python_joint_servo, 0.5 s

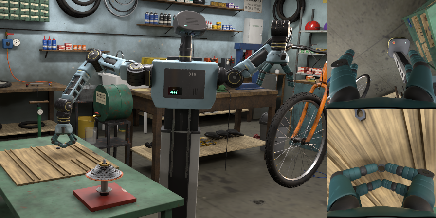R joints 66 130 -116 106 -85 43 48, 89 -591 40, 0 0 -100, -21 98 0, 11, tips 19 -14 109, 19 14 109, -19 7 108, -19 -6 107. L joints 11 128 10 107 133 -98 110, 351 368 445, 0 0 -100, 0 -100 0, 112, tips 19 66 131, 19 -66 131, -19 -66 131, -19 66 131. Torso joints 720. Base. Camera 1946 -57 595, -98 -2 -17, -3 100 4
right.servo_j([1.151, 2.274, -2.031, 1.857, -1.481, 0.750, 0.836])
right.gripper.move(0.011)
right.move_thumb(0.019, -0.014, 0.109)
right.move_index(0.019, 0.014, 0.109)
right.move_middle(-0.019, 0.007, 0.108)
right.move_ring(-0.019, -0.006, 0.107)
left.servo_j([0.197, 2.229, 0.179, 1.865, 2.315, -1.714, 1.915])
left.gripper.move(0.112)
left.move_thumb(0.019, 0.066, 0.131)
left.move_index(0.019, -0.066, 0.131)
left.move_middle(-0.019, -0.066, 0.131)
left.move_ring(-0.019, 0.066, 0.131)
torso.move(0.720)
base.move(0.000, 0.000, 0.000)

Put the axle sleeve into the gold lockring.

right.servo_j([1.111, 2.150, -1.774, 2.076, -1.634, 0.935, 1.280])
right.gripper.move(0.000)
right.move_thumb(0.019, -0.012, 0.107)
right.move_index(0.019, 0.009, 0.106)
right.move_middle(-0.019, 0.004, 0.106)
right.move_ring(-0.019, -0.003, 0.106)
left.servo_j([0.195, 2.230, 0.182, 1.862, 2.317, -1.717, 1.914])
torso.move(0.719)
